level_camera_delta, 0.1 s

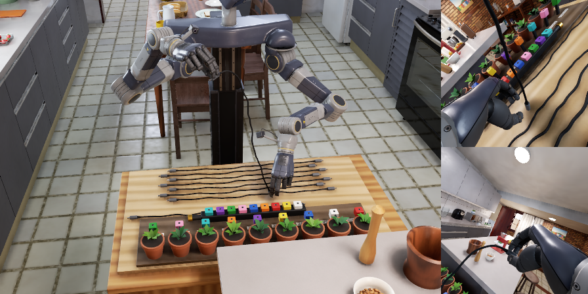R -31 570 1216, 59 67 -45, 30 -71 -64, 7, tips 15 36 124, 23 58 125, 6 58 125, -10 43 56, -22 42 50. L 188 1061 1275, -4 100 -3, 24 4 97, 26, tips 15 -26 124, 24 -67 125, 6 -67 125, -10 -40 66, -22 -39 59. Base. Camera 1125, -1 56 83, 100 2 0

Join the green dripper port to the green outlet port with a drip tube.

R500500500500500500493t502517493i499492498m500493497r500500500l501499500 L495501501500500500499t500500500i500500500m500500500r500500500l500500500
